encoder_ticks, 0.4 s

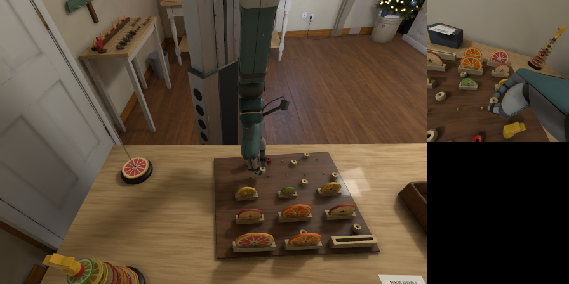R joints 45 99 94 -54 34, 386 -286 54, 35 12 -93, 31 -95 0, 6, tips 15 31 124, 15 61 126, 7 44 68. Torso joints 981. Base. Camera 597 -621 564, -55 43 -71, 67 74 -7
2564,3170,3114,1429,2433,6,15,31,124,15,61,126,7,44,68,981,0,0,2048

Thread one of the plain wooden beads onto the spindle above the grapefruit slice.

2679,3054,3255,1404,2434,0,15,38,123,16,55,124,7,44,67,980,0,0,2048
